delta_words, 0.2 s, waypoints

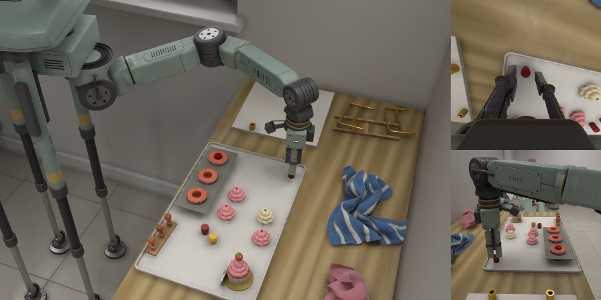R 195 1063 1100, 1 100 0, -14 0 -99, 35. Camera 1940, 0 68 74, 100 0 0

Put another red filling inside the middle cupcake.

R down 8 tipaway 0 close 1
